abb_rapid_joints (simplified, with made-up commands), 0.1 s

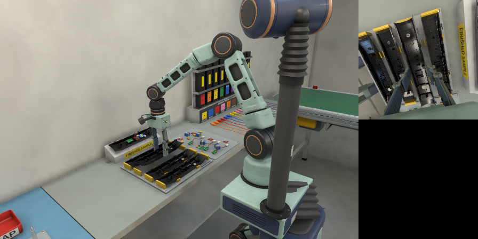R joints 17 27 31 105 -17 53 -67, 495 65 868, -1 0 -100, 100 -1 -1, 48. Torso joints 255. Base. Camera -306 800 1448, 63 -68 -37, -74 -67 -3
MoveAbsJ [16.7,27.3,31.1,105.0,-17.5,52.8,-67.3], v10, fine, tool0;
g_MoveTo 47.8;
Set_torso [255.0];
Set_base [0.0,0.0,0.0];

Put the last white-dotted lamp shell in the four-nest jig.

MoveAbsJ [16.4,27.4,30.9,105.3,-17.8,52.4,-66.9], v30, fine, tool0;
g_MoveTo 38.2;
Set_base [0.0,-0.1,0.0];
